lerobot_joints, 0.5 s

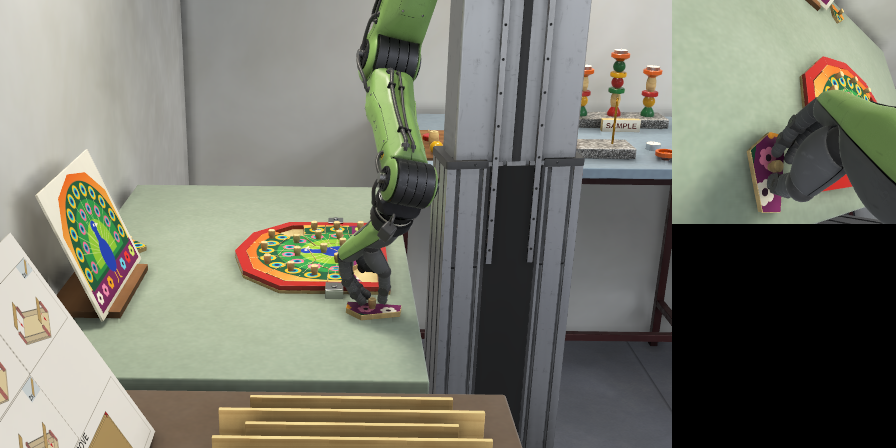R joints -18 15 85 -94 127, 179 -307 812, -7 25 -96, -64 -75 -15, 19, tips 15 29 124, 24 62 126, 6 64 125, -10 40 66. Torso joints 935. Base. Camera 1473 -542 1404, -93 13 -34, 13 99 1
{"j1.pos": -17.8, "j2.pos": 14.6, "j3.pos": 84.9, "j4.pos": -93.8, "j5.pos": 126.7, "grip.pos": 19, "thumb_x.pos": 15.4, "thumb_y.pos": 29.1, "thumb_z.pos": 124.4, "index_x.pos": 24.0, "index_y.pos": 62.0, "index_z.pos": 125.7, "middle_x.pos": 6.0, "middle_y.pos": 63.5, "middle_z.pos": 125.3, "ring_x.pos": -9.5, "ring_y.pos": 40.0, "ring_z.pos": 65.7, "t1.pos": 935.0, "forward.pos": 0.0, "left.pos": 0.0, "turn_left.pos": 0.0}

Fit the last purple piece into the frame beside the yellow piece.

{"j1.pos": -17.5, "j2.pos": 14.5, "j3.pos": 83.8, "j4.pos": -92.9, "j5.pos": 126.7, "grip.pos": 2, "thumb_x.pos": 14.5, "thumb_y.pos": 37.0, "thumb_z.pos": 124.4, "index_x.pos": 24.0, "index_y.pos": 50.7, "index_z.pos": 125.9, "middle_x.pos": 6.0, "middle_y.pos": 54.0, "middle_z.pos": 125.4, "ring_x.pos": -10.0, "ring_y.pos": 40.2, "ring_z.pos": 65.2, "t1.pos": 935.0, "forward.pos": 0.0, "left.pos": 0.0, "turn_left.pos": 0.0}
